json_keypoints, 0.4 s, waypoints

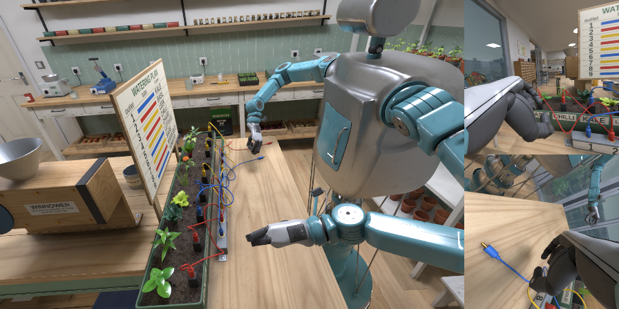R 400 -216 76, 40 5 -92, -26 96 -6, 11, tips 18 29 107, 17 65 108, 6 44 74. L 443 334 170, 63 -43 -65, -76 -50 -41, 12, tips 17 -28 106, 17 -66 108, 6 -44 74. Base. Camera 481 696 652, 1 -84 -54, -100 3 -7
{"right": {"points": [352.3, -221.7, 185.6, 404.0, -230.8, 76.6, 395.9, -201.1, 74.6], "thumb": [17.5, 28.6, 106.7], "index": [17.4, 65.2, 107.9], "middle": [6.4, 43.8, 74.3]}, "left": {"points": [367.0, 385.1, 247.3, 430.5, 325.5, 163.2, 454.8, 341.6, 176.3], "thumb": [17.2, -27.9, 106.3], "index": [17.4, -65.7, 107.7], "middle": [6.0, -43.9, 73.9]}, "base": [0.0, 0.0, 0.000]}

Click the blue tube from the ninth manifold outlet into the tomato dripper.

{"right": {"points": [356.9, -248.3, 156.9, 363.6, -262.6, 37.0, 352.3, -234.0, 36.9], "thumb": [17.5, 28.8, 106.7], "index": [17.3, 64.9, 107.8], "middle": [6.4, 43.9, 73.8]}, "left": {"points": [367.2, 385.1, 247.2, 430.4, 325.5, 163.0, 455.1, 341.8, 176.2], "thumb": [16.8, -27.3, 106.4], "index": [17.1, -65.7, 107.6], "middle": [5.7, -44.0, 73.2]}}
